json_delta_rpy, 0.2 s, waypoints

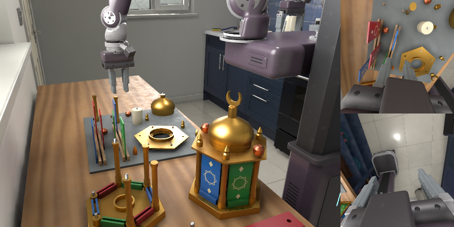R 330 -248 328, 0 0 -100, 0 -100 0, 94. L 266 509 187, -1 0 -100, 4 -100 0, 30. Base. Camera -602 691 464, 85 -36 -39, -39 -92 0

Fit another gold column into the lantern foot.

{"right": {"position": {"x": 0.2, "y": 0.0, "z": -0.1}, "rotation": {"roll": 0.1, "pitch": 0.0, "yaw": 0.0}}, "left": {"position": {"x": 54.1, "y": -4.2, "z": -14.1}, "rotation": {"roll": 0.2, "pitch": -0.7, "yaw": 0.4}}, "base": {"forward": 0.0, "left": -0.1, "turn_left": 0.0}}
